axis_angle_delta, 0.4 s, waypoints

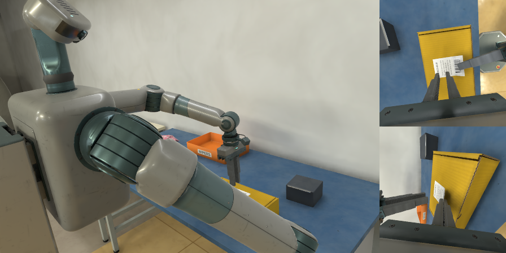R 581 -4 106, 78 31 -54, -56 -3 -83, 0. L 653 17 143, 0 -4 -100, -100 -4 1, 20. Base. Camera -156 -707 751, 61 73 -31, 74 -66 -11

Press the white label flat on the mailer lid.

right position: 0.0 -0.1 0.0; gripper: 0.0
left position: 0.2 -1.6 -3.3; rotation: 0.96 -0.28 0.01 1.1
base: 0.0 0.0 0.0
